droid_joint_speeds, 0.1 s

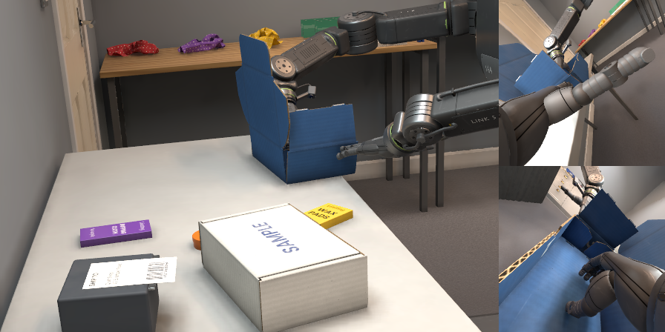R joints 85 21 -99 63 134 -54 -69, 582 -5 819, 0 15 -99, -4 99 15, 48, tips 13 9 104, 17 70 105, 3 70 105, -10 70 102, -23 72 91. L joints 85 73 -104 112 120 -30 -50, 465 207 817, 11 -23 -97, -43 87 -26, 81, tips 102 -1 26, 23 -120 81, 3 -135 78, -14 -122 82, -32 -104 71. Torso joints 608. Base. Camera 830 1513 1270, -9 -95 -29, -99 11 -7

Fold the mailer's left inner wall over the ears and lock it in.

[0.00, 0.00, 0.00, 0.00, 0.00, 0.00, 0.00, 0.37, 0.000, 0.000, 0.000, 0.000, 0.000, 0.000, 0.000, 0.000, 0.000, 0.000, 0.000, 0.000, 0.000, 0.000, 0.000, -0.14, -0.21, 0.28, -0.34, 0.44, -0.30, -0.53, 0.00, 0.000, 0.000, 0.000, 0.000, 0.000, 0.000, -0.008, 0.010, 0.014, 0.000, 0.000, 0.000, 0.000, 0.000, 0.000, 0.000, 0.000, 0.000, 0.00]
